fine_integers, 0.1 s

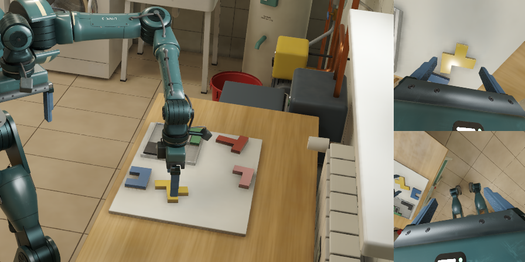R 416 12 337, 0 0 -100, 0 -100 0, 110. L 446 408 57, 1 0 -100, 86 -51 1, 100. Base. Camera 1586 -460 1083, -66 54 -52, 60 80 8
41633,1245,33747,-31410,-1,5,11000,44573,40784,5693,27310,15471,123,9987,0,0,0

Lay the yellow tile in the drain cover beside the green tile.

41637,1246,33747,-31410,0,4,11000,44492,40823,4071,27317,15474,114,9987,-20,-12,3
